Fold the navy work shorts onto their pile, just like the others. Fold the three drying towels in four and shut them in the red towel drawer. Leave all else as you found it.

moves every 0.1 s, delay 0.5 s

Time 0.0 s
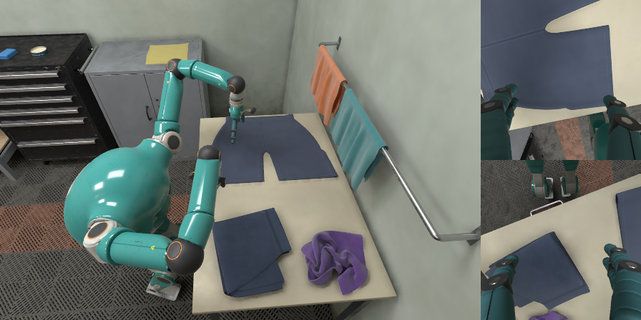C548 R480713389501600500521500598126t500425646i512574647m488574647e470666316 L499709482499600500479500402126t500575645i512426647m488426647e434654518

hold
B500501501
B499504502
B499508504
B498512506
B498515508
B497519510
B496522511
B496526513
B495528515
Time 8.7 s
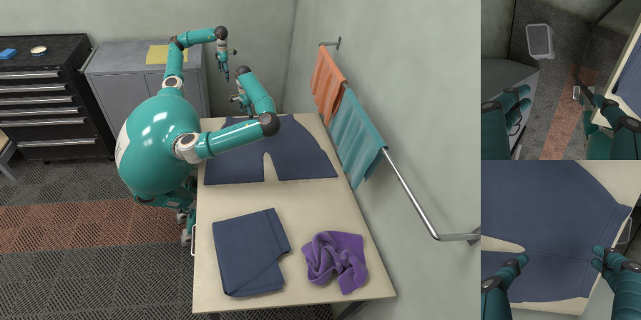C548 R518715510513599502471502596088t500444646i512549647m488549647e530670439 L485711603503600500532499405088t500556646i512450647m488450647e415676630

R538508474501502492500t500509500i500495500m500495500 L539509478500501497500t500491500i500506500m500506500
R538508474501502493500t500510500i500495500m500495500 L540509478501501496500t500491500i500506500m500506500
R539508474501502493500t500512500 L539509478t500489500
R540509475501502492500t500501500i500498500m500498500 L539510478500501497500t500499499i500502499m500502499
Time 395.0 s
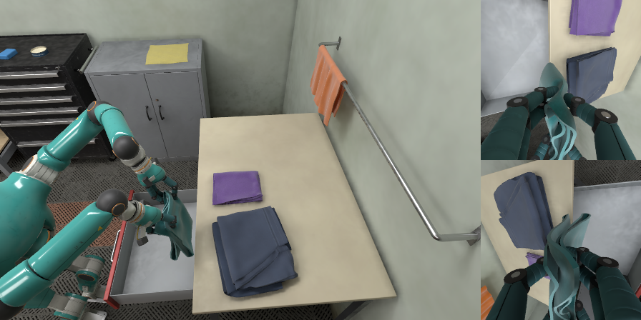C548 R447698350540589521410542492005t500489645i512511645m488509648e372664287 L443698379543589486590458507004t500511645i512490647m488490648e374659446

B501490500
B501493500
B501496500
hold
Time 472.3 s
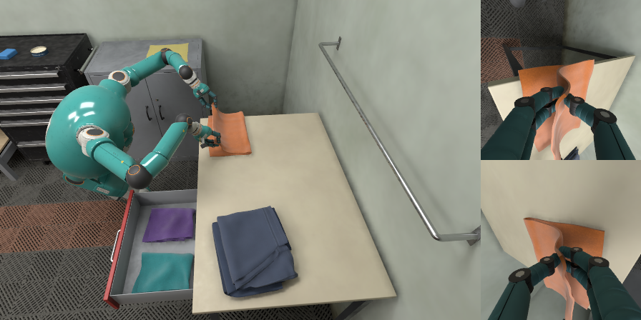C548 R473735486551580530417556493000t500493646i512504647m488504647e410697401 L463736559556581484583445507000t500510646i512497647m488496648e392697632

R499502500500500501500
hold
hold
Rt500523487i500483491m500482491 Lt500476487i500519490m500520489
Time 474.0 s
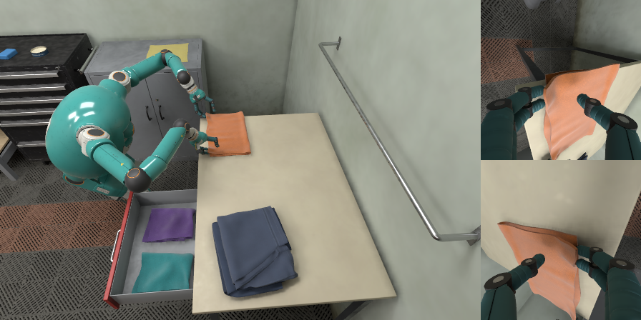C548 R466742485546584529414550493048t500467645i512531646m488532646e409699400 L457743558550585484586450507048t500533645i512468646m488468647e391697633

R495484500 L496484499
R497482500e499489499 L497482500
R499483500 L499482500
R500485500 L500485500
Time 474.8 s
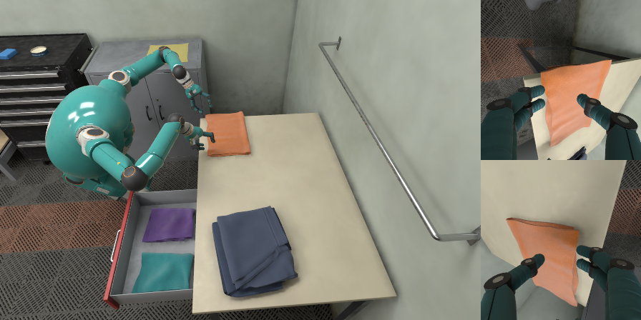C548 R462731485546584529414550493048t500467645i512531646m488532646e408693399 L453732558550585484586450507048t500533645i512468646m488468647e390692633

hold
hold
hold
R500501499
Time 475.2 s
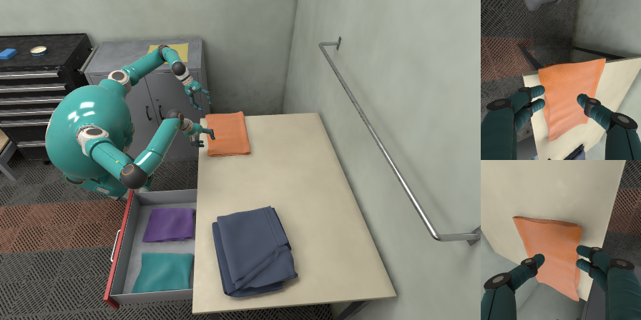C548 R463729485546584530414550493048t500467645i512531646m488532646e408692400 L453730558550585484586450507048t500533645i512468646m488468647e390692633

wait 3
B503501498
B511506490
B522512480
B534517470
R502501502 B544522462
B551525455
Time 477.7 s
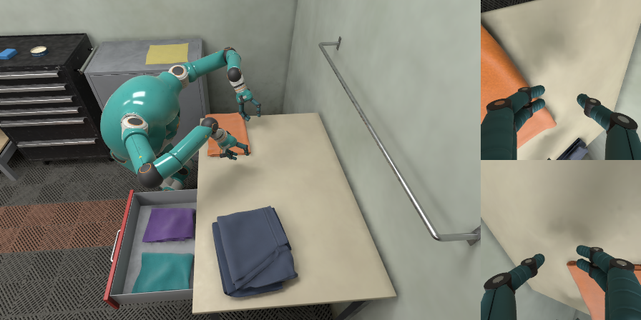C548 R503729462553584512416550523048t500467645i512531646m488532646e422692400 L518730534542585468584450477048t500533645i512468646m488468647e485692626

R493499514500505500500t500496500i500505500m500505500 L498497506497493504500t500504500i500496500m500495500
R489498522500507500500 L497496510496490506500m500496500
R486498527500508501500 L496496512496488507500
R486498528500509501500 L497496513495486507500
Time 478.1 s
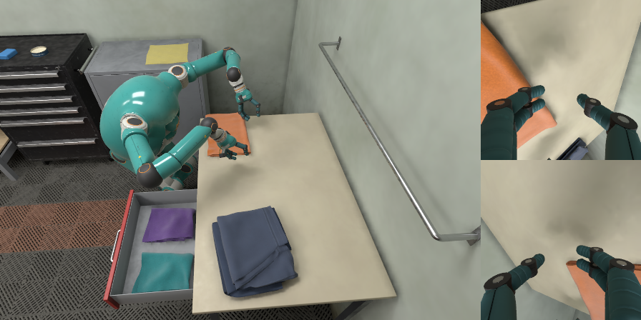C548 R503729462553584512416550523048t500467645i512531646m488532646e422692400 L518730534542585468584450477048t500533645i512468646m488468647e485692626

R486498528500509501500 L496496513495486508500
R486498529500509501500 L496497513495486508500
R486498529500510501500 L496497512495486508500
R486499528500510501500 L496498511495487508500
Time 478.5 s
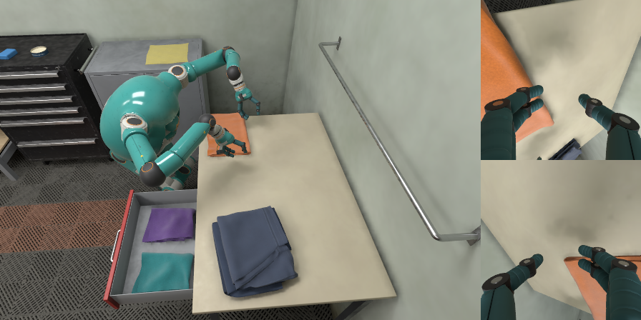C548 R498729470554584507419549531056t500463645i512536646m488536646e428692404 L517729537539586469589456492055t500537645i512464646m488464647e483691629

R487499528500509501500 L496498511495487508500
R487499528500509501500 L496498511495486508500
R487500528500509501500e523490531 L496499511495486508500
R488500528500509501500e519480533 L496499510495486508500
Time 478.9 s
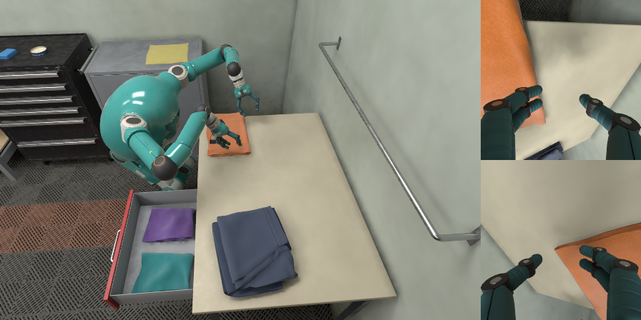C548 R493728481553585501423548541056t500463645i512536646m488536646e439690412 L516728542537588470593465511056t500537645i512464646m488464647e480690632

R488499528500510501500e515471535 L495499510495487508500
R488499528500510501500e513472536 L495499510495487508500
R488500528500509501500e511476535 L495500510495486508500
R488500528500509501500e509477537 L495500509495486508500
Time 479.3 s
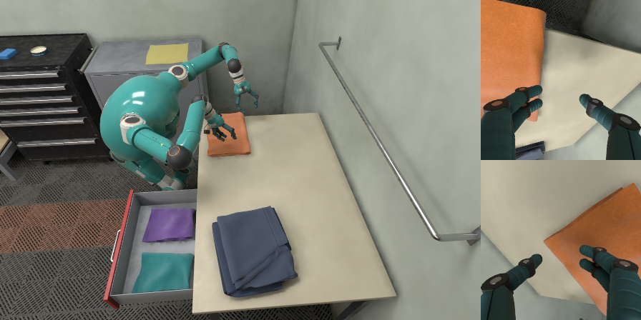C548 R487727494552585493429547553056t500463645i512536646m488536646e450687425 L514727548532590470591479535056t500537645i512464646m488464647e477689636

R489500528501509501500e507481538 L495500508495486508500
R489500528501509501500e504480538 L495500508494486507500
R489500527500510501500e503482539 L495500508494487507500
R490500527500510500500e503488539 L495500508495487508500
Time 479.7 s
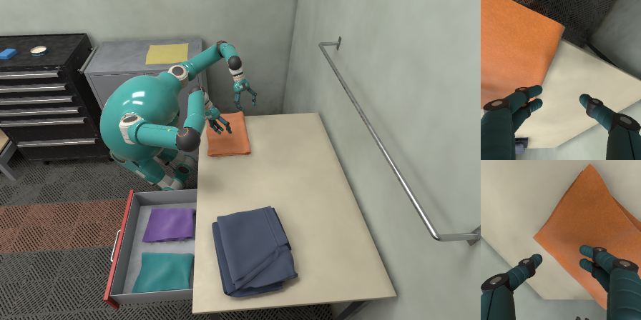C548 R482727505550586486436547561056t500463645i512536646m488536646e455676440 L512726551528591470585491552056t500537645i512464646m488464647e474687640

R490502528500510500500 L494502507495487508500
R491503528501510501500 L494504506495486508500
R490504528501511501500 L494505507495486508500
R491505527500511501500 L495505507495486508500
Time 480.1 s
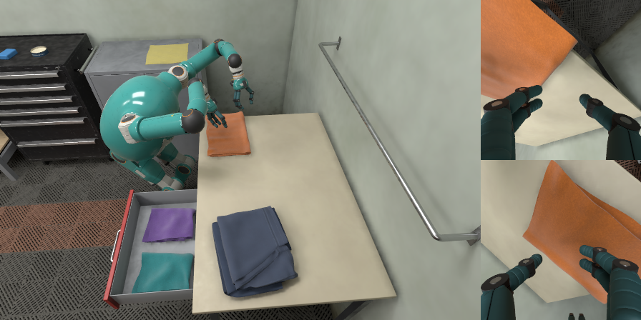C548 R477727517547586480445546570056t500463645i512536646m488536646e458667457 L509727555525591468572505569056t500537645i512464646m488464647e470686643

R491507527500510501500 L495506507495486508500
R491508527500510500500 L494508506495487508500
R491508527500510500500 L494509506495487508500
R492509527501510501500 L494509506495486508500
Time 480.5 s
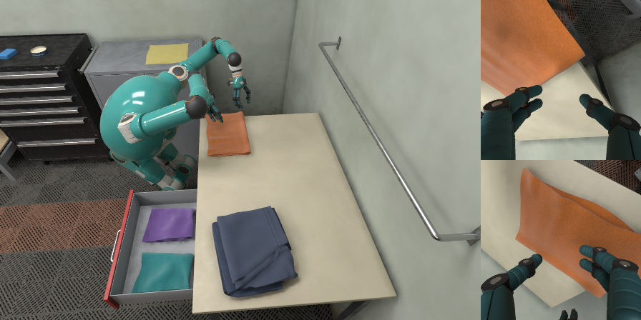C548 R473728528542587473456545578056t500463645i512536646m488536646e459667473 L507728558521592466555518581056t500537645i512464646m488464647e466685647

R492510527501510501500 L494509506495486507500
R492510526500510500500 L494510506495487507500
R492510526500510500500 L494511505494487508500
R493510525501510501500 L494511505495487507500
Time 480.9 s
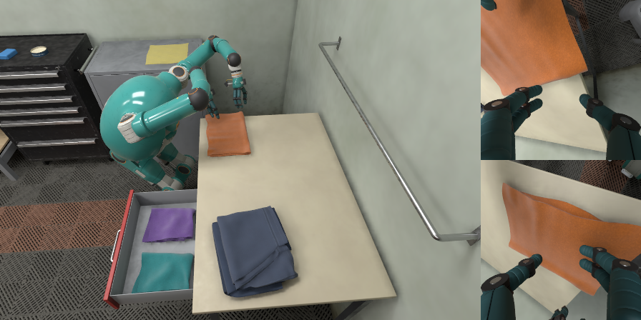C548 R469731540537587467468545584056t500463645i512536646m488536646e458669488 L504731561517591463535530589056t500537645i512464646m488464647e461684650

R494509522501509501500 L495509504496489506500
R495507517500506500500 L496507503497492505500
R497505512500504500500 L497505501497494504500
R499503506e496499506 L498503501
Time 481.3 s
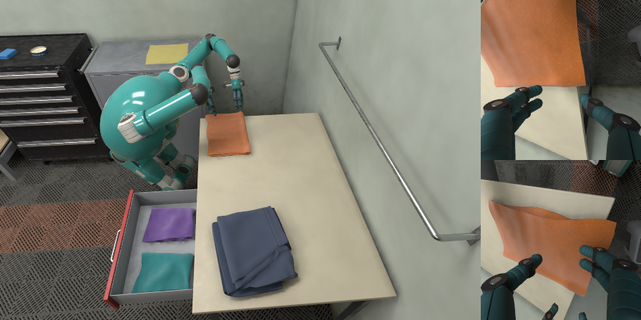C548 R465736553529587461483545588056t500463645i512536646m488536646e456673502 L501735563515590458509541591056t500537645i512464646m488464647e456683653

L500501500500499501500
L500500500
hold
hold
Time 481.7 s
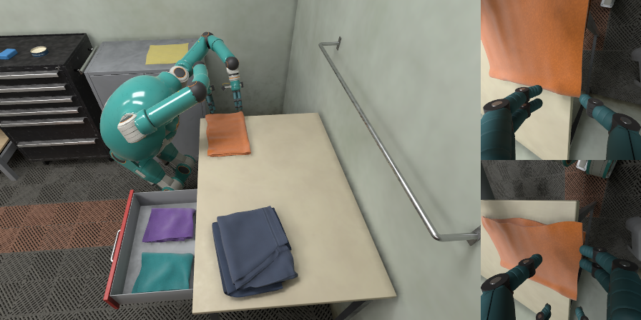C548 R463739560525588459491544589056t500463645i512536646m488536646e453677511 L499738564514589456495545589056t500537645i512464646m488464647e452681654

hold
hold
R499500500500501500500
L499500500
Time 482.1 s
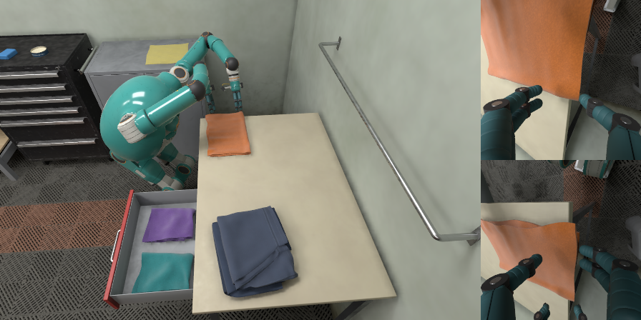C548 R462739561524588459492544589056t500463645i512536646m488536646e452676511 L499739565514589456493545589056t500537645i512464646m488464647e452682654

R500499501500500500500
hold
R500500500
R500502500499501501500 L499504501
R500505501498502504500 L497510502499500500500
R501510501497502505500 L497515503498500500500
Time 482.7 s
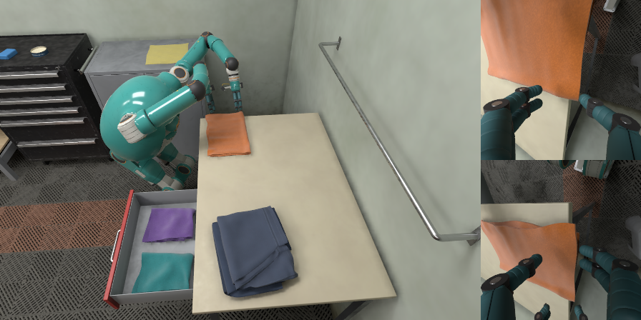C548 R462739561524588459492544590056t500463645i512536646m488536646e452676511 L499739565514589456493545589056t500537645i512464646m488464647e452681654

R501515501497502504500e498509509 L499517503498501502500
R500518501497502504500e496506510 L501518502498502503500
R500518501497502503500e495504509 L501518500497502503500
R500515500498502502500 L500516500498501502500
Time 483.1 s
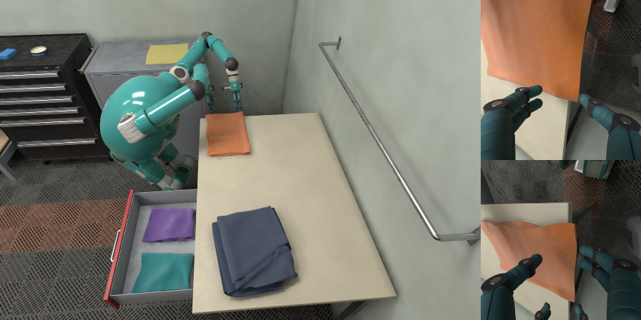C548 R462741561520588457492545589056t500463645i512536646m488536646e452677512 L498741565514588455493546588056t500537645i512464646m488464647e451681654

R501512500499501502500 L500512500498501502500
R500509500 L501509500
R500506500499500500500 L501507500
R500504500 L500504500
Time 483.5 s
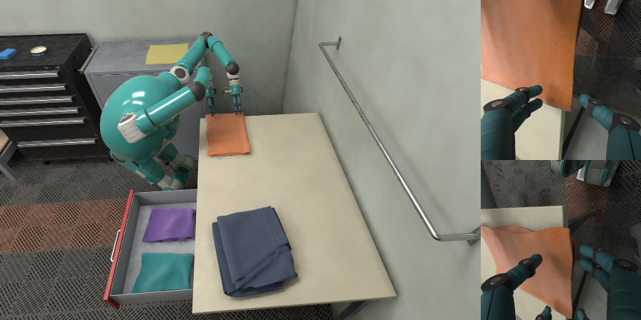C548 R462747561515587453492549587056t500463645i512536646m488536646e451681516 L498748566510587452493549587056t500537645i512464646m488464647e452682655

hold
hold
hold
Rt500505500i500495500m500495500 Lt500495500i500505500m500505500
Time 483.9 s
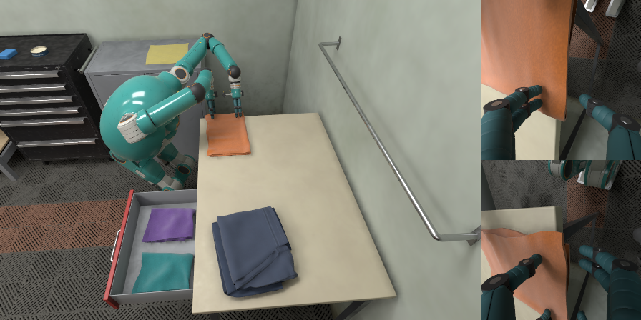C548 R462751561513586451493550586057t500463645i512536646m488536646e450683517 L498753566508586450493550586056t500537645i512464646m488464647e453683654

R500500499499500500500 L500500499499500500500
R500500499498500500500i500495500m500495500 L500500499498500500500t500495500i500505500m500505500
R500500500497500500500t500505500i500495500m500495500 L500500500497500500500t500495500i500505500m500505500
R500500500496500500500t500505500i500495500m500495500 L500500501496500500500t500495500i500505500m500505500
R500500500496500500500t500505500i500495500m500495500 L500500501496500500500t500495500i500505500m500505500
R500500501496500499500t500505500i500495500m500495500 L500500501495500499500t500495500i500505500m500506500
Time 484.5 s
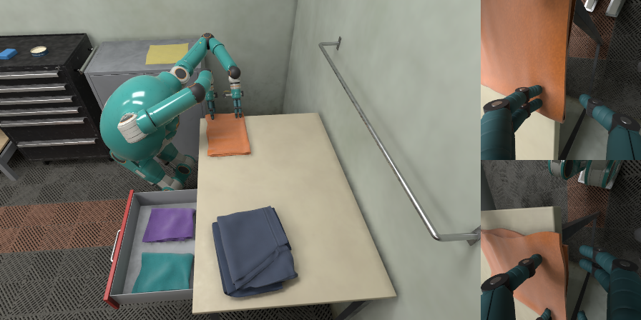C548 R462752561513586451493550586053t500464645i512534647m488534646e450684518 L498753565508586450493550586052t500535645i512466646m488466647e453683654

R500500501495500499500t500505500i500495500m500495500 L500500501495500499500t500495500i500505500m500506500
R500499501495500500500t500505500i500495500m500495500 L500500501496500500500t500495500i500505500m500506500
R500499500497500500500t500505500i500495500m500495500 L501499500497500500500t500495500i500505500m500506500
R500499499498500500500t500505500i500495500m500495500 L501499499498500500500t500495500i500505500m500506499
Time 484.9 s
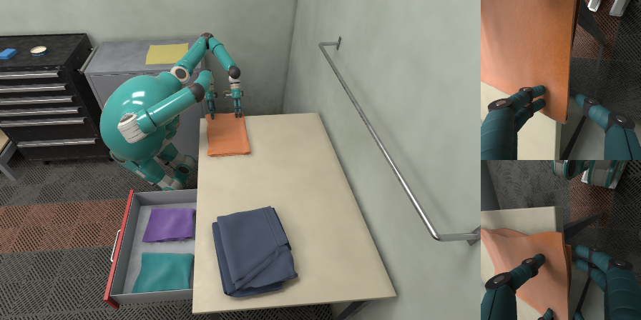C548 R462751561513583446493555583041t500469645i512528647m488528646e449685520 L498753565508583445493555583040t500528645i512471647m488471647e451682655

R500499499t500505500i500495500m500495500 L500499499498500500500t500495500i500505500m500507499
R500499499499500500500t500505500i500495500m500495500 L500498498t500495500i500505500m500506499
R501498498t500506500i500495500m500495500 L500497498t500496500i500506500m500506500
R501497498501500500500t500506500i500495500m500495500 L500497498501500500500t500496500i500506500m500505500
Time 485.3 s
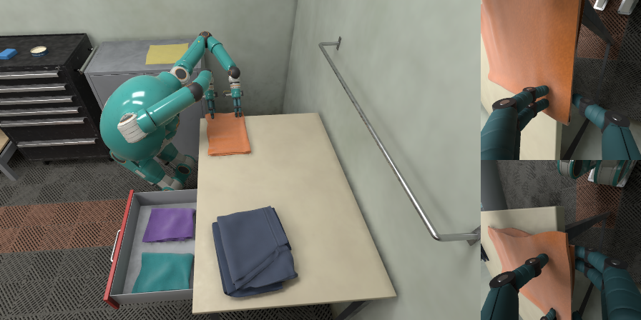C548 R462751561513579441493560579031t500474646i512522646m488522646e446686524 L498752565508580440494560580029t500522645i512476647m488476647e449681656

R500495498502500500500t500506499i500495500m500495500 L500496499502500500500t500496500i500506500m500505500
R500494499502500500500t500506499i500495500m500495500 L500494499503500500500t500495500i500506499m500506499
R500494499502500500500t500506500i500495500m500495500 L500494499t500495500i500506499m500506499
R500494499503500500500t500505500i500495500m500495500 L500494498502500500500t500495500i500506500m500505500
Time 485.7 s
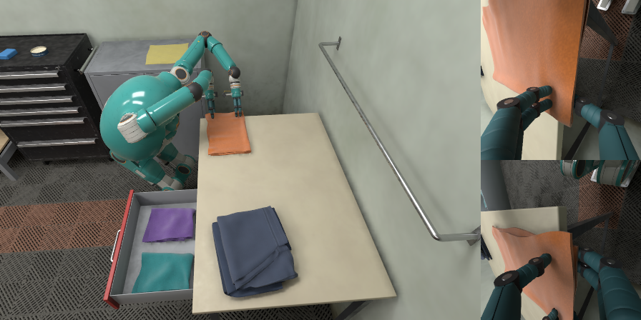C548 R462750560513579440493562578021t500479646i512517647m488517646e446686524 L498751565508579439493562578019t500517645i512480647m488481647e449681656

R500494498503500500500t500505500i500499500m500495500 L500494498502500500500t500495500i500505500m500505500
R500494498502500500500t500506500m500495500 L500494498502500500500t500495500i500506500m500505500
R500494498502500501500t500506499m500494499 L500494498503500501500t500494499i500507499m500506499
R500495498502500501500t500507499m500493499 L500495497t500498499i500508499m500507499
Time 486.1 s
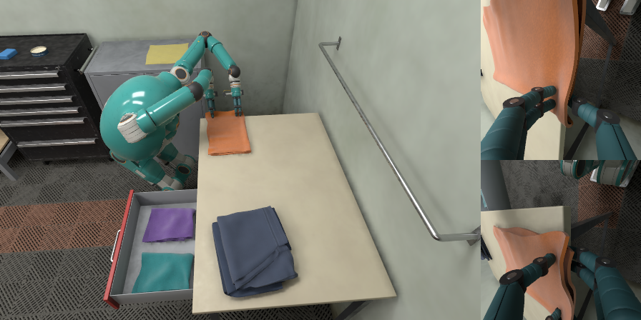C548 R463748560514580441493560580009t500485645i512511647m488511647e448684521 L498749564508580441494559580008t500512645i512487647m488487647e450681655

R500496497502500500500t500502499m500494499 L501496497502500500500i500506499m500508499
Rt500512495i500491497m500490496 Li500504498m500508499
Rt500521489i500484493m500483491 Lm500508498
Rt500527484i500480490m500478488 Lt500487494i500511495m500509495
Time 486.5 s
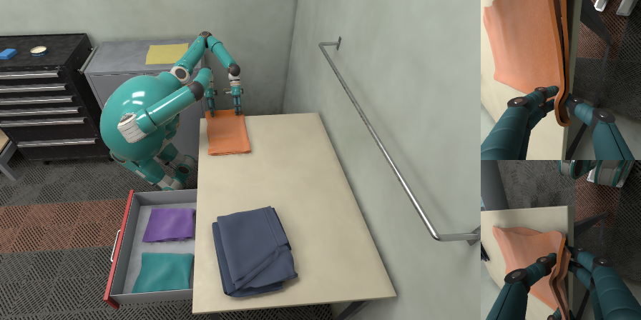C548 R463746559514582445493557582004t500489647i512511647m488509648e449682518 L498747564508582444493557582003t500510647i512489648m488490648e451682655

R500500500t500526485 Lt500478489i500518492m500515492
Rm500479489 Lt500472485i500523489m500520489
Lt500473485
R500499500 L500499500501500500500
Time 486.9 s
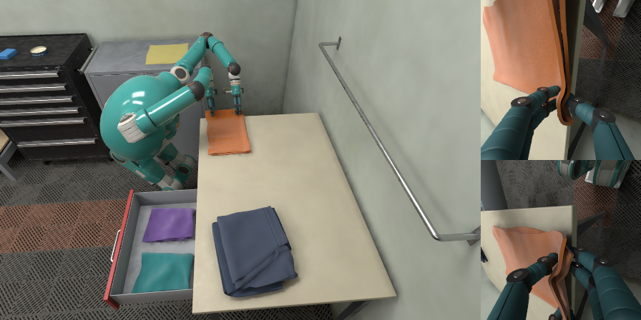C548 R463744558513583447493555584002t500490647i512509647m488508648e450680517 L498746563508584446493555583003t500512647i512491648m488493648e452682655

R500493497502500500500e502492493 L501493497502500500500
R500486493505500500500e505484485 L501485494504500500500
R501479488507500500500 L501479489506500500500
R502475485508501501500 L502475484508500500500
R503475482510501501500 L503475481509500500500e532507481
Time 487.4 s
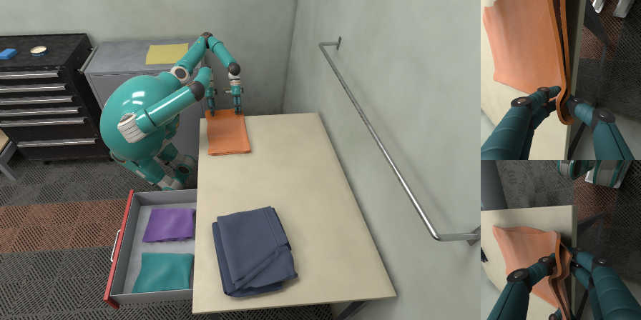C548 R463744558513584447493554584000t500491646i512508646m488507648e450680517 L498745563508584447493554584000t500510646i512493647m488494648e452682655

R503477479511500500500 L503476479510500500500
R502478476512500500500 L502478476512500500500
R503479474513500501500 L503480474513500500500
R504483472514501501500 L504483472513500500500
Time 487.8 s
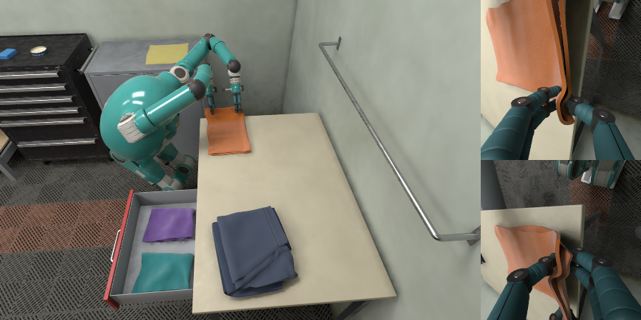C548 R463735553513589456493545589000t500491646i512508646m488508648e453673507 L499736557508589455493546589000t500510646i512493647m488494647e458685652

R504487470514501501500 L503488470513500500500
R504492469514500501500e501501442 L503493469513500500500
R504496469515500500500 L503496469514500500500e525490446
R504498469515500500500 L503498468514500499500e520488444
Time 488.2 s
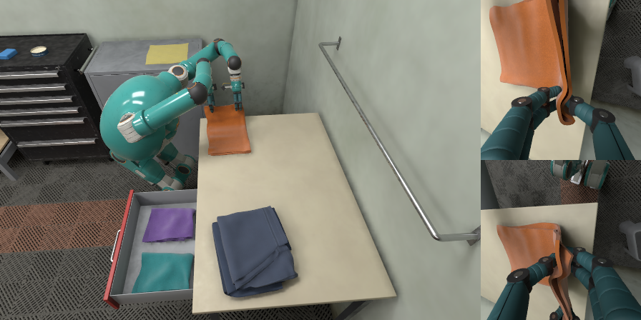C548 R465727545513595471493530595000t500491646i512508646m488508648e458667487 L500728549508595469493532595000t500510646i512493647m488494647e475687638

R504499468515500501500 L504499467514500499500e516490443
R504500468515500501500 L503501467513500500500i500520490e509485446
R504502468514500500500 L503502468513500500500e502478449
R504505469513500500500 L503505469512500499500e499481450
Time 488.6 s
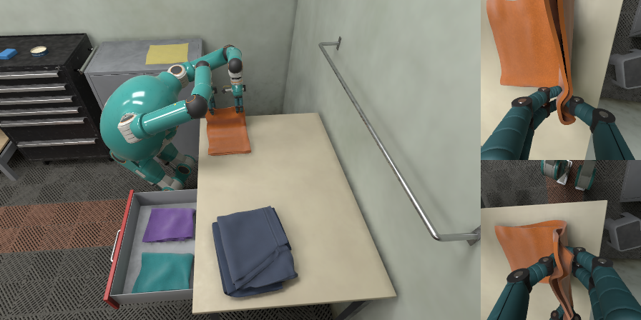C548 R466723532513599493493508599000t500492646i512508646m488508648e458667462 L501725537507599488493513599000t500510646i512494647m488494647e489685616

R504509470512500500500t500524487 L503509469511500499500e497487450
R504514472512500500500 L504514470510500500500e495492451
R504516472512500501500 L504516471510500500500e493497452
R503516473512500501500 L503517473510500499500e490497454
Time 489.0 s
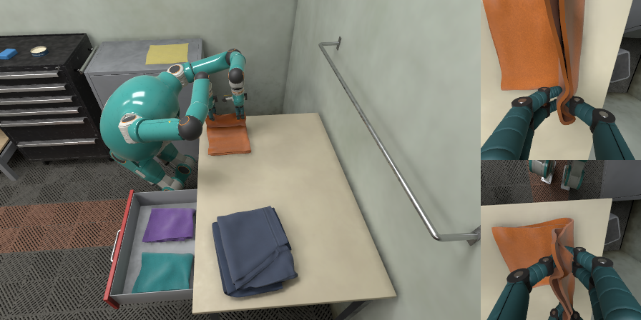C548 R468723519513598515493486599000t500492645i512508646m488508648e453675437 L503725523508599508493492599000t500510646i512494647m488494647e493678592

R503518474511500500500i500482491 L502518474510500499500e488501454
R503519476511500500500 L503520475509500500500e488509455
R503521477510500500500 L503522477509500500500
R503520480509501500500 L503521479508500499500
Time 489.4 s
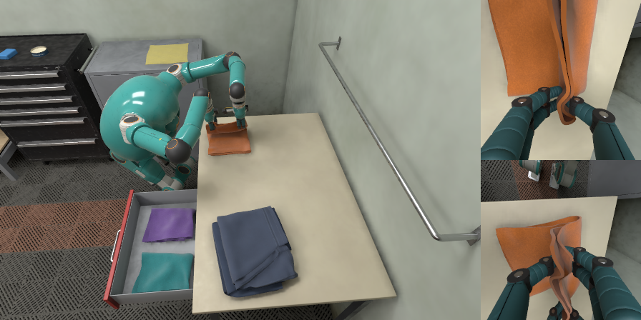C548 R470729505512593534493466594000t500492645i512508646m488508648e443685417 L505731509508596526493474596000t500510646i512494647m488494647e491674571

R502518482508501500500 L502519482507500499500
R502515487506500500500 L501515487505500500500
R502511491504500500500 L501511491503501500500
R501506495 L501506495
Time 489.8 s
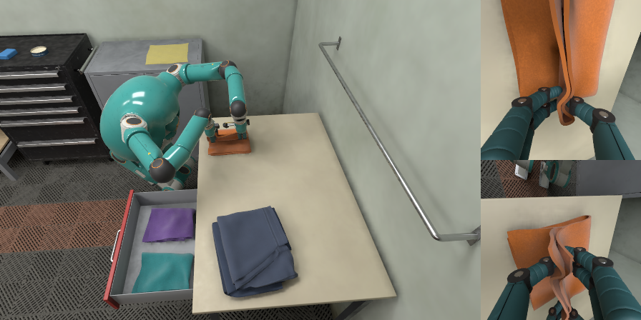C548 R471736497512588547493454588000t500493645i512509647m488509648e429694404 L506738500508592538493462592000t500510646i512494647m488494647e486678551

hold
hold
hold
hold
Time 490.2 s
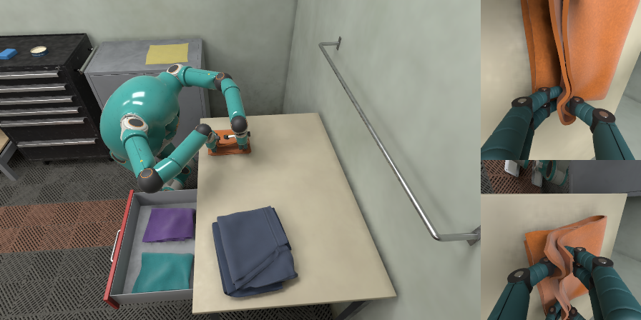C548 R472743491513583555493446584000t500493645i512509647m488509648e420699399 L507744494508589545493455589000t500510646i512494647m488495647e481685540

R500498500t500519489i500485492m500481490 L500498500501500500500t500478488i500516492m500515492
R500497500t500502497i500500498m500498496 L500497499t500495495i500499497m500499497
R500496499499500500500t500481500i500517500m500516498 L500497498499500500500t500515499i500482500m500483500
R500496499t500475501i500520500m500518499 L500496499498500500500t500521499i500476500m500477500
R500496499498500499500t500474501i500521500m500522500 L500496499498500500500t500525500i500475500m500476500
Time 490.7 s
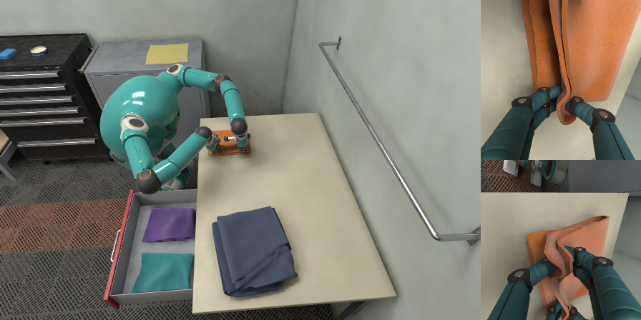C548 R472743490513583555493446584000t500493645i512509647m488509648e420699399 L507745494509589545493455589000t500510646i512494647m488494647e481685539

R500497498497500499500t500487500i500512500m500513500 L500496498497500500500t500513500i500486500m500485500
R500497497497500500500t500496500i500505500 L500496497497500500500t500504500i500495500m500494500
R501496497497500500500 L501496497497500500500
R501496496497500500500 L500496496497500500500
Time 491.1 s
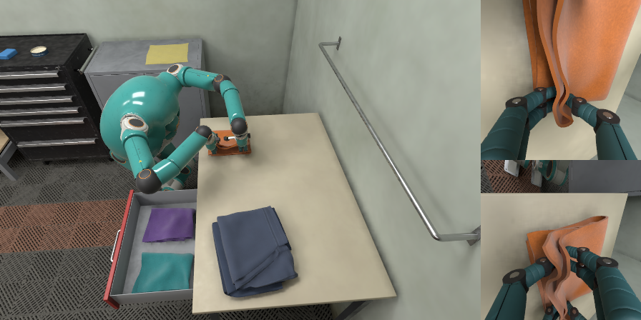C548 R472742490513583554493447584033t500474645i512524647m488523647e420698399 L507743494509589544493456590031t500526645i512477646m488478647e481684539

R501496496496500500500 L500495496496500499500
R500495495496500500500 L500495496496500499500
R500494495495500499500 L501494495496499500500
R501492494495500499500 L501492494495499500500
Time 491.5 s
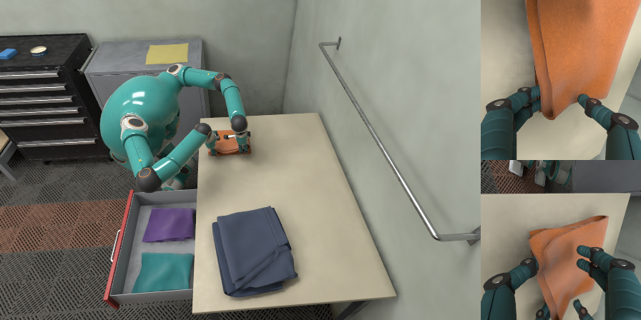C548 R472740489513585550493450586049t500466645i512532647m488532646e421697399 L507742492509591541493459591049t500534645i512468646m488468647e481683540

R501490494495499500500 L500490494495500500500
R500487495496500500500 L500487495495501500500
R500484496496500500500 L500484496495500500500
R500483497495500500500e504487504 L500482497495500499500
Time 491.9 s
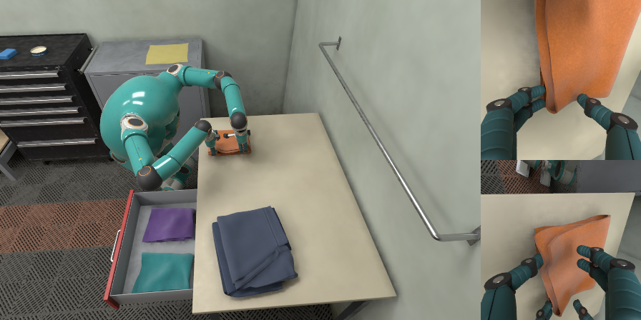C548 R472738487514588545493456589049t500466645i512532647m488532646e421695400 L507740490509593536492465593048t500534645i512468646m488468647e482682541

R501483499495500499500 L500483499496500499500
R500490500 L500490500
R500497500499500500500
R500500499
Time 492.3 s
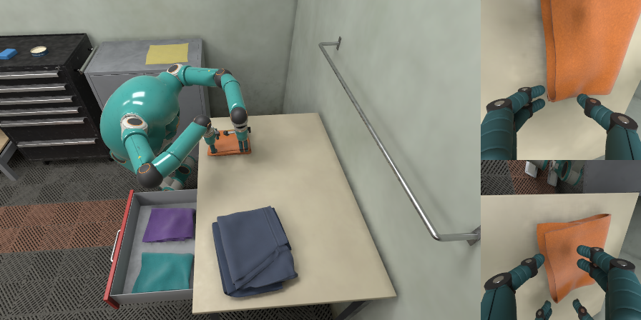C548 R472733484514591539492461592049t500466645i512532647m488532646e422692401 L507734488510595529492472596048t500534645i512468646m488468647e482679543

hold
B499499500
B496497502
B490493505
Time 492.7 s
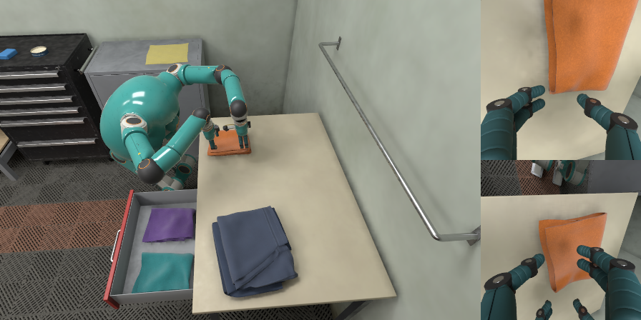C548 R473728484515592535492466594049t500466645i512532647m488533646e424688402 L507730487510596525492476597048t500534645i512468646m488468647e482676545

B483488508
B476482511
B470477515
B465473518
B461469520
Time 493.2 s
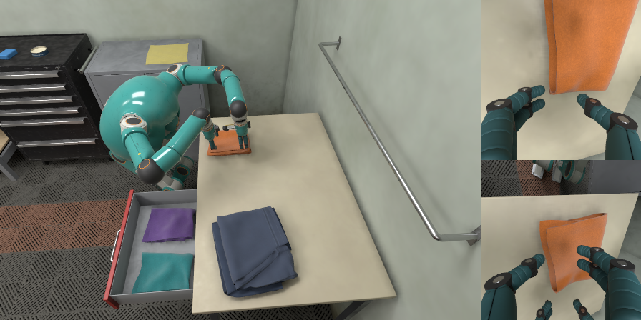C548 R472728484514593535492466594049t500466645i512532647m488533646e422688401 L507730487510596525492475597048t500534645i512468646m488468647e480676545

B456466521
B453464523
B452463524
B451462524
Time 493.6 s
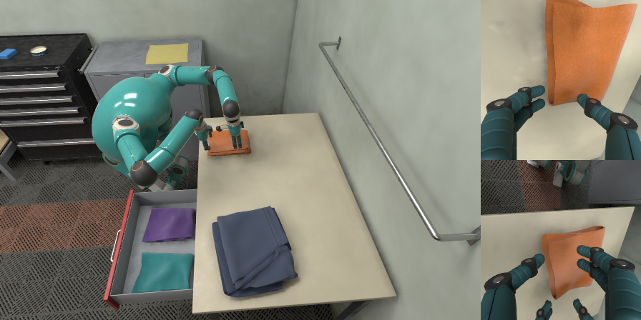C548 R461728482513593536488466593049t500466645i512532647m488533646e414688398 L495730487509596526488475596048t500534645i512468646m488468647e466676543

L501500500 B451462524
B452463524
B455465523
B457467521
